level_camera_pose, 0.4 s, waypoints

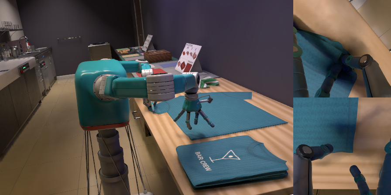R 162 490 1127, 0 100 1, -57 0 -82, 43, tips 0 -28 123, 95 0 110, 0 28 123, -93 0 111. L -32 544 1595, -1 100 1, -98 0 -18, 4, tips 0 8 122, 92 0 112, 0 -9 122, -91 0 113. Base. Camera 1357, -3 29 96, 99 11 0
R541622532500600501443500418043t500500500i500500500m500500500r500500500 L492636649499600501402500482004t500500500i500500500m500500500r500500500 B500500500

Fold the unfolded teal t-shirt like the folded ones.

R541634533500600501443500418043t500501500i502500499r496500497 L492636649499600501402500482006t500501501i503500498m500499501r496500497
